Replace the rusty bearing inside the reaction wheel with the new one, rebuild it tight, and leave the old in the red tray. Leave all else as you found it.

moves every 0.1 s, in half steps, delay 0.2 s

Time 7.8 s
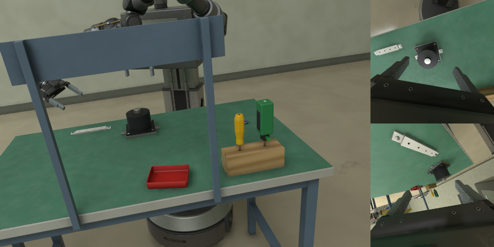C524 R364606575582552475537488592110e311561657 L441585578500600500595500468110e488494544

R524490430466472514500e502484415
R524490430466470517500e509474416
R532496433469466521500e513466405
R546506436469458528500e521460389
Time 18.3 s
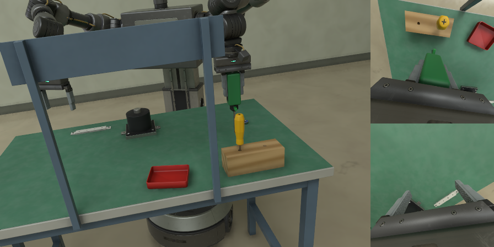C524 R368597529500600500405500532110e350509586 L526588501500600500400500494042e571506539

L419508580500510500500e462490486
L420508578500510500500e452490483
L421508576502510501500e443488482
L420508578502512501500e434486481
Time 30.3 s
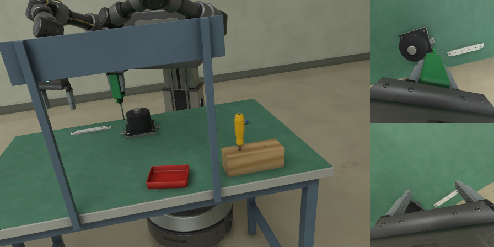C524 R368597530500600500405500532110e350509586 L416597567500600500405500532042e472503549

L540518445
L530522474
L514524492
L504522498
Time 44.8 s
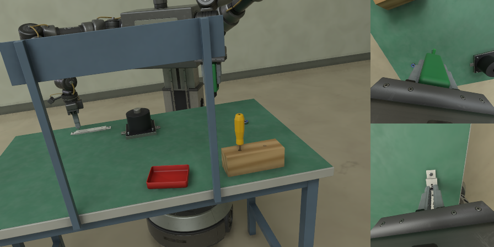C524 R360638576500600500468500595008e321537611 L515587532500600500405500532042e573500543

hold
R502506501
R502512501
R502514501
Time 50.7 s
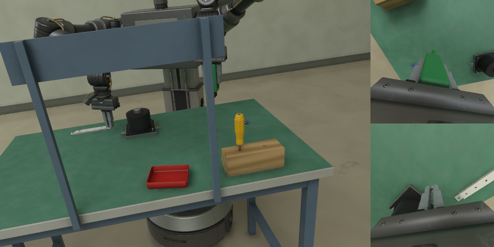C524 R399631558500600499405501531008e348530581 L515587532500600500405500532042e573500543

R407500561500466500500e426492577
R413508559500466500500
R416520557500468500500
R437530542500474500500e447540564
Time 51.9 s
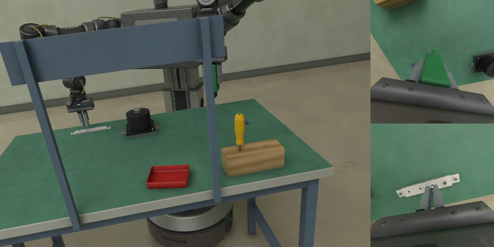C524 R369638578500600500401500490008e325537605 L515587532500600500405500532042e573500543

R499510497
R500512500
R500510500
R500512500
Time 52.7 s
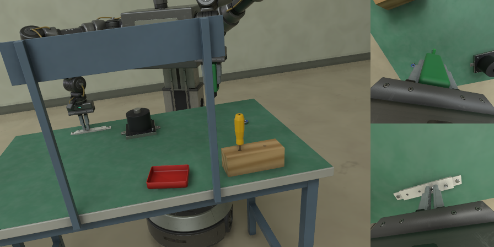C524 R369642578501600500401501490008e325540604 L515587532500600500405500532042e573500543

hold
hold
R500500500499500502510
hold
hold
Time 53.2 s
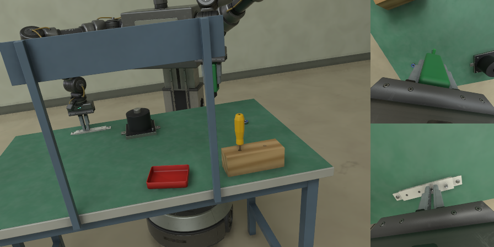C524 R369642578500600500401501490008e325540604 L515587532500600500405500532042e573500543

hold
R499496502
R500476500500498500500
R505452499500494500500
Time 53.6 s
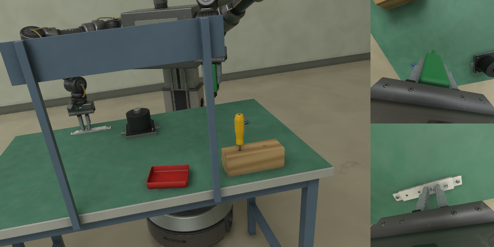C524 R369642578500600500401500490018e325540604 L515587532500600500405500532042e573500543

R527432493500488500500
R549424488500482500500
R572432481500478500500e547444449
R587444476501478498500e562450437
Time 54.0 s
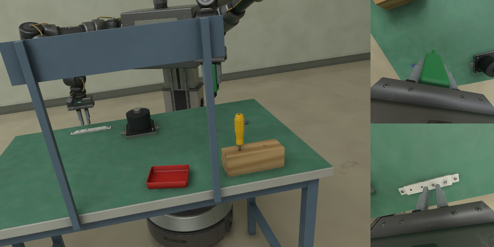C524 R372631577500600500401500484018e327531602 L515587532500600500405500532042e573500543

R595458474501478498500e576460429
R598464473500478500500
R600470474500478500500
R598474473500478500500
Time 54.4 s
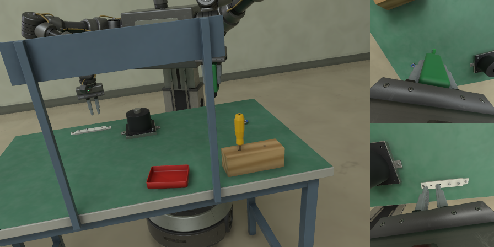C524 R391620572500600500405500468018e342522588 L515587532500600500405500532042e573500543

R601478472500478500500
R601482472500478500500
R603484473501478498500e597482456
R601486472501478498500e596486462
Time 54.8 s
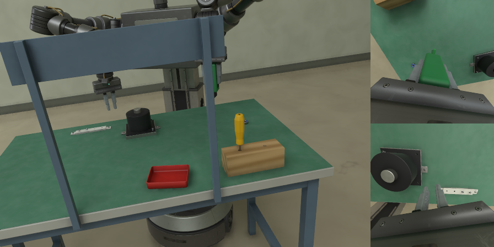C524 R412615566500600500412500453018e361518575 L515587532500600500405500532042e573500543

R601492472498478499500
R600498474498478499500
R597512475498478499500
R585528479500480500500
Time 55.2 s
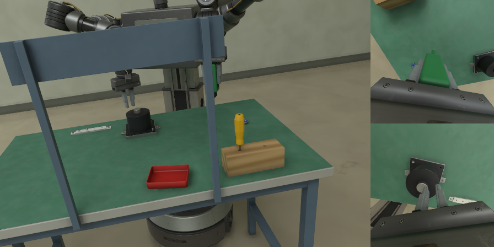C524 R433613560500600500421500439018e382517568 L515587532500600500405500532042e573500543

R556552485500486500500
R526572492498492499500
R504588498
R497592501e512566488
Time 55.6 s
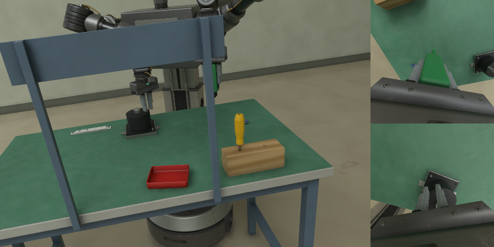C524 R449620556499600500429500430018e395525563 L516587532500600500405500532042e573500543

R499576502
R499550502
R499524502500500500500
hold
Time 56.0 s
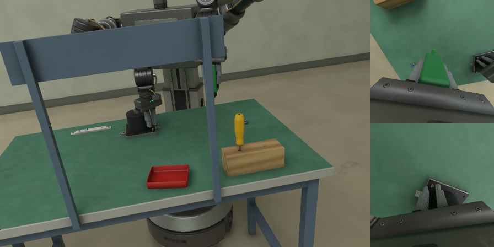C524 R449638555500600500429500429018e397537561 L515587532500600500405500532042e573500543

hold
hold
R500498500
hold
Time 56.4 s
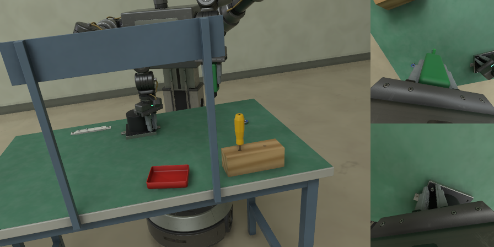C524 R449640556500600500429500429018e397538561 L515587532500600500405500532042e573500543

R500498500
R500498500
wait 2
R500498500500500500482
hold
R499500502
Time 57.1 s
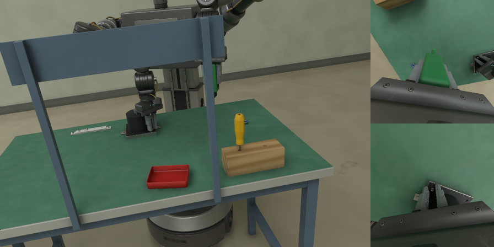C524 R449639555500600500429500429018e397537561 L515587532500600500405500532042e573500543

hold
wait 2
R499490502
R499474502
R499446502
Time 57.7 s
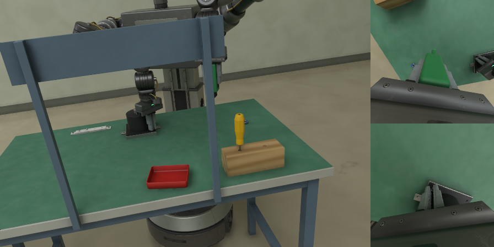C524 R449639555500600500429500429008e397537561 L515587532500600500405500532042e573500543

R499420502
R496406502500496500500
R491408504500494500500
R470428510500490500500
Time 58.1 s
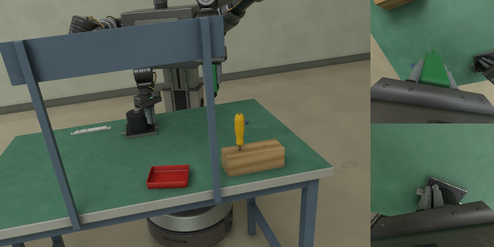C524 R449626556500600500429500429008e395526563 L515587532500600500405500532042e573500543

R441452520500482500500
R412474529502478501500e419470526
R398492534503476499500e409480531
R397504536503476499500
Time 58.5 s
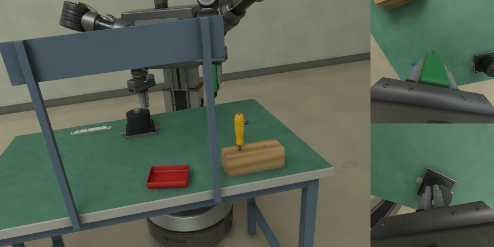C524 R440613558500600499437499422008e383516568 L516587532500600500405500532042e573500543

R397512536500476500500
R398516534499476502500
R399518535500476500500
R400522533500476500500
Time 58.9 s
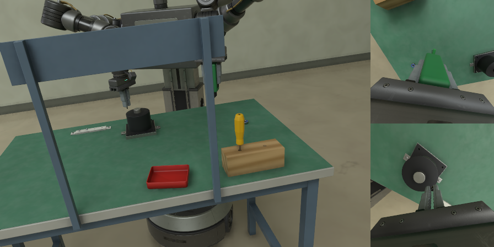C524 R418614566500600500451500413008e362516576 L515587532500600500405500532042e573500543

R400526533500476500500e413518555
R400532533502476501500
R403538532502476501500
R411550530499476502500
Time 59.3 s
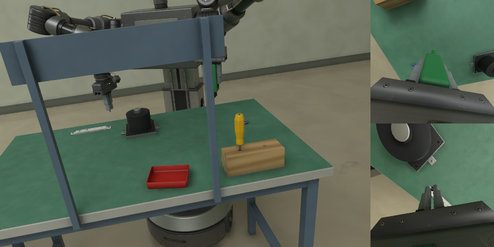C524 R397619573501600500468500405008e343520587 L515587532500600500405500532042e573500543

R422564528499476502500
R444568520500480500500
R470560510500486500500
R491540504
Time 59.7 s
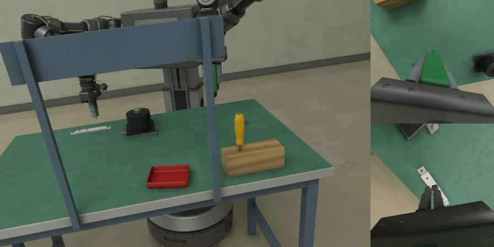C524 R380631579500600500484500401008e330532598 L515587532500600500405500532042e573500543

R500518500e503510495
hold
R502500501
hold
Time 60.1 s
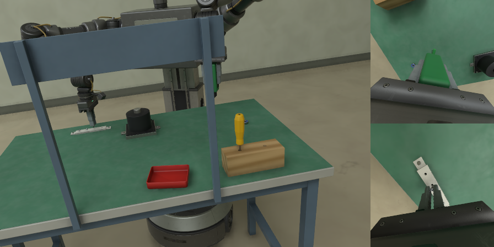C524 R377638579500600500489500401008e330535598 L515587532500600500405500532042e573500543

R499502502
R500508500
R502512501
R502512501
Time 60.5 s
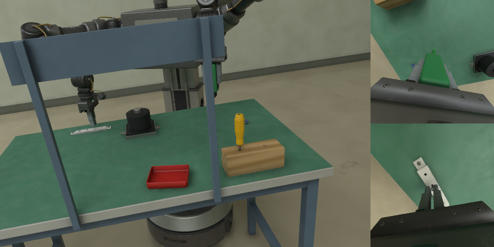C524 R377638579500600500489500401008e330536598 L515587532500600500405500532042e573500543

R500510500
R500512500
R499512502
hold
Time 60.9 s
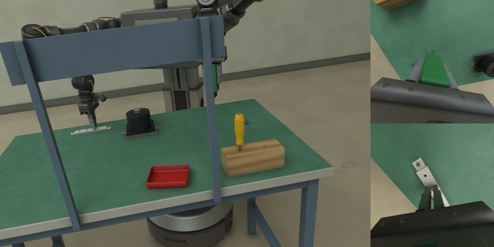C524 R378641579500600500489500401008e330538597 L515587532500600500405500532042e573500543

hold
hold
R500502500500500500510
hold
hold
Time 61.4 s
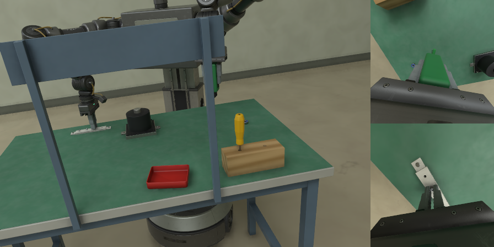C524 R378642579500600500488500401008e330539597 L515587532500600500405500532042e573500543

hold
R500494500500498500500
R502472501500496500500
R506446501500492500500
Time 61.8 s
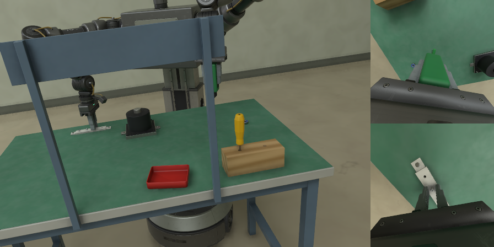C524 R378642579500600500489500401018e330539597 L515587532500600500405500532042e573500543

R531426503500484500500
R559422503500476500500e545430464
R584432504500472500500
R598448504502472501500
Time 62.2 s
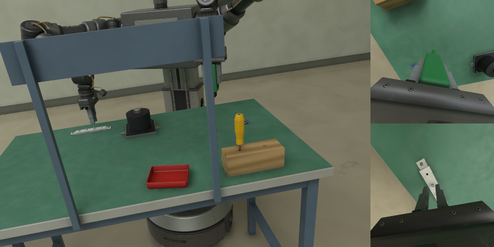C524 R382630580501600500497500400018e334528595 L515587532500600500405500532042e573500543

R608462503502472501500
R610474504500472500500
R614480506501470498500e612476435
R614484506501470498500e619478443
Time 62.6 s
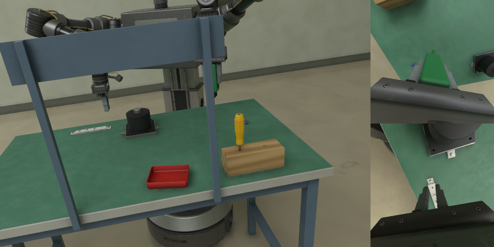C524 R403620580499600500518500402018e353519580 L515587532500600500405500532042e573500543

R613486503500472500500
R615490504498472499500
R607498504498474499500
R597510505501474498500
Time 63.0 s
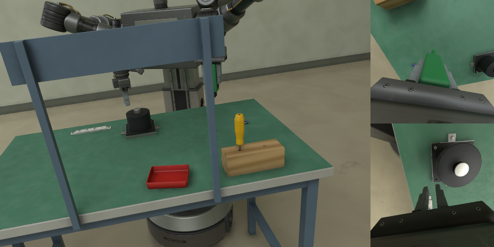C524 R427616581499600500538500408018e379516569 L515587532500600500405500532042e573500543

R564530502501482498500
R529550502500490500500
R507576500e523566481
R500594500e518580483
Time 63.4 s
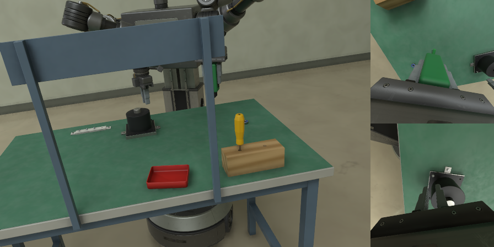C524 R444620581500600500552500415018e395522564 L516587532500600500405500532042e573500543

R497580501
R499556502
R499526502
R499510502
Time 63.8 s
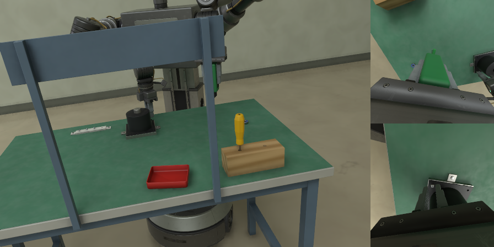C524 R444637581499600500553501415018e397536561 L515587532500600500405500532042e573500543

hold
hold
R500498500498500499482
hold
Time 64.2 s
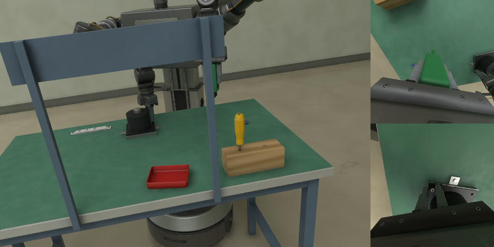C524 R444640581500600500553500415018e397537561 L515587532500600500405500532042e573500543

hold
hold
hold
hold
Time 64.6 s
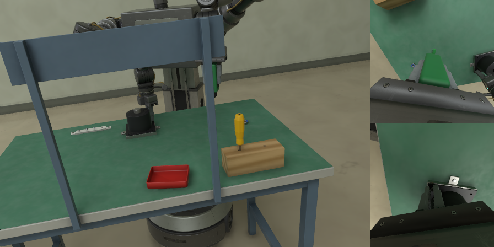C524 R445639581500600499553499415008e397537561 L515587532500600500405500532042e573500543

R499496502
R499482502
R499462502
R499434502
R499416502
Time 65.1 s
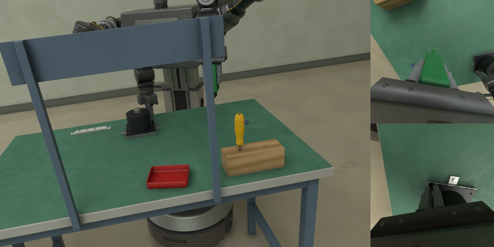C524 R444637581500600499553499415008e397534561 L515587532500600500405500532042e573500543

R497416501
R491432499502504501500
R464454494503510499500
R434476486501514498500e421472522
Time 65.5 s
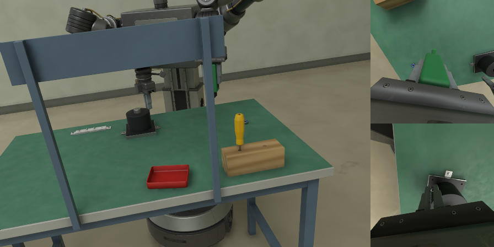C524 R444619581500600499552499415008e394519565 L515587532500600500405500532042e573500543

R412492475500518500500e403488525
R402502469500520500500e395502530
R398508471500520500500e394510536
R398512480500520500500e397510543
